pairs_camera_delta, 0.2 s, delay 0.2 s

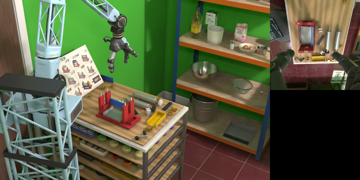R -92 -152 2186, 2 83 56, 59 -46 66, 106, tips 0 -70 176, 30 125 157, 0 60 178, -30 125 157. Base. Camera 1347, 0 -86 -51

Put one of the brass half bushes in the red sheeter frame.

position x=+102 y=-16 z=-13 rotation rx=-7.0 ry=+15.0 rz=+7.9 grip=-30 thumb thumb_x=+0 thumb_y=+13 thumb_z=+0 index index_x=+0 index_y=+0 index_z=+0 middle middle_x=+0 middle_y=-19 middle_z=+0 ring ring_x=+0 ring_y=+0 ring_z=+0 | base forward=+0 left=+0 turn_left=+0.0
